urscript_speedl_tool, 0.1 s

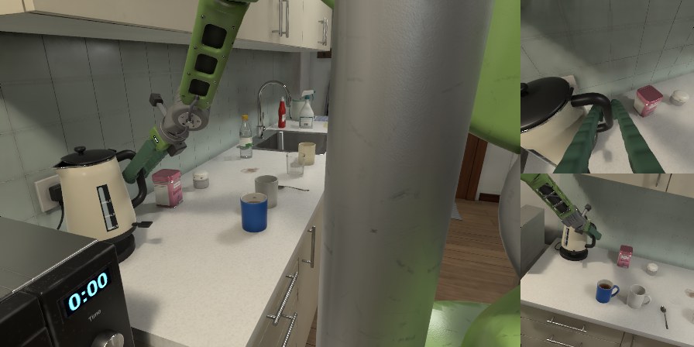R -343 281 822, -63 61 48, 57 -6 82, 19. Camera 469, -1 33 94, 100 2 0

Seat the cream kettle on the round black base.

speedl(in_tool([-0.005, -0.029, 0.083, -0.02, -0.02, 0.02]), a=5)
rq_move(254)
